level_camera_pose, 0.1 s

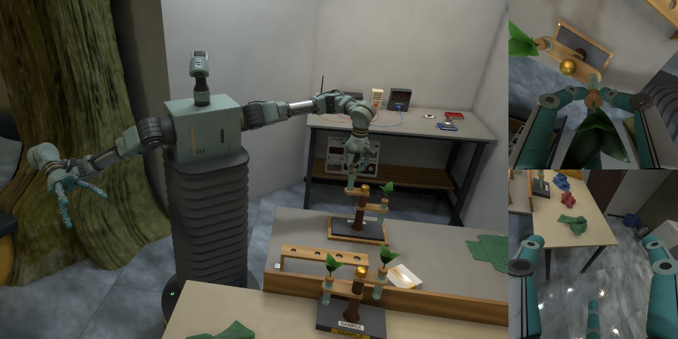R -541 704 951, 66 45 -61, -70 6 -71, 142, tips 0 -82 147, 71 41 147, -71 41 147. L 413 740 1285, 0 100 -2, -64 -2 -77, 21, tips 0 18 146, 16 -8 146, -17 -10 145. Base. Camera 1058, 1 50 86, 100 -2 0
R365676488566545439430506429142t500500500i500500500m500500500 L603685571500600498436498423021t500500500i500500500m500500500 B500500500

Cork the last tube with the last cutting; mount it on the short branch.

L603695571499600497436497423006t500486494i480512489m518510490
